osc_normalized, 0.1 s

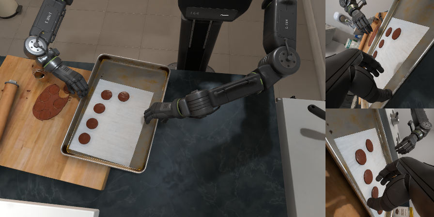R 467 -486 1015, 50 6 -87, 5 99 9, 35, tips 12 15 105, 17 63 105, 3 64 105, -10 64 102, -23 65 92. L 548 -174 1015, 28 -24 -93, 24 96 -18, 35, tips 12 -15 105, 18 -63 105, 4 -63 106, -10 -64 102, -23 -65 92. Camera 773 -121 1721, -36 -5 -93, -10 100 -1

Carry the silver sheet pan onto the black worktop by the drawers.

[0.004, 0.001, -0.064, 0.000, 0.000, 0.000, 0.50, 0.000, 0.059, -0.012, 0.000, -0.034, -0.006, 0.000, -0.015, -0.006, 0.000, -0.016, 0.000, 0.000, -0.010, 0.000, 0.001, -0.006, -0.059, 0.000, 0.000, 0.000, 0.29, -0.006, 0.024, 0.006, 0.000, 0.000, 0.000, 0.000, 0.000, 0.000, 0.000, 0.000, 0.000, 0.000, 0.000, 0.000]
